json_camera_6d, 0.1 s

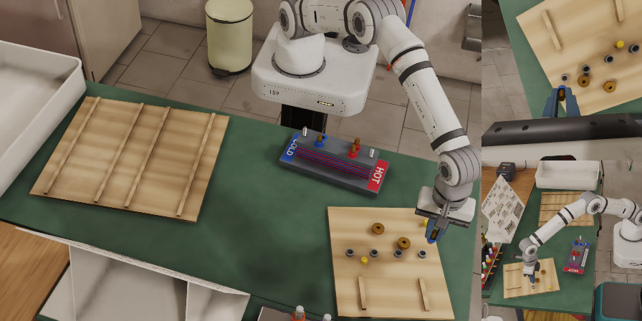R 431 163 1296, 1 68 73, -94 -25 24, 12. Base. Camera 1156, 0 -68 -74
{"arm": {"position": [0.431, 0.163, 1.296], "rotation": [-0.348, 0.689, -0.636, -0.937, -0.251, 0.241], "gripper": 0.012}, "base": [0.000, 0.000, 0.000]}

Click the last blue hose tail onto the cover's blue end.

{"arm": {"position": [0.397, 0.095, 1.296], "rotation": [-0.348, 0.690, -0.634, -0.937, -0.253, 0.239], "gripper": 0.000}, "base": [0.000, 0.000, 0.000]}
